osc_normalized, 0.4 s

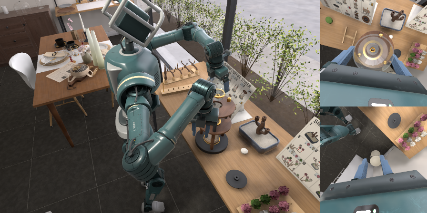R 269 -369 431, 0 0 -100, 93 -37 0, 36. L 443 -61 424, 24 9 -97, 33 -94 -1, 105. Base. Camera 98 -899 1053, 4 75 -66, 99 -11 -7

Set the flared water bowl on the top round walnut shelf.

[0.000, 0.000, 0.000, 0.000, 0.000, 0.000, 0.35, 0.008, -0.088, -0.002, 0.000, -0.003, -0.010, -0.76, 0.000, 0.000, 0.000]
